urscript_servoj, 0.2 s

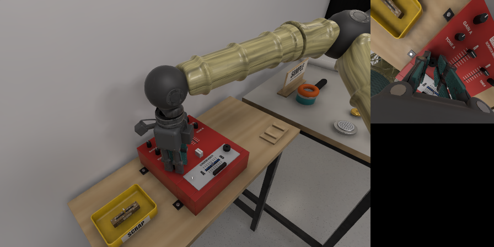R joints 113 33 85 120 -69 -87 -135, 563 -3 94, 0 0 -100, 64 -77 0, 20. Torso joints 411. Camera 208 162 564, 66 -37 -65, -54 -84 -6
servoj([1.9774, 0.5846, 1.4838, 2.0955, -1.2115, -1.5258, -2.3532])
rq_move(209)
set_torso([0.411])

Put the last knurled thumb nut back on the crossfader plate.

servoj([1.9848, 0.5906, 1.5039, 2.1024, -1.1953, -1.5421, -2.3463])
rq_move(235)
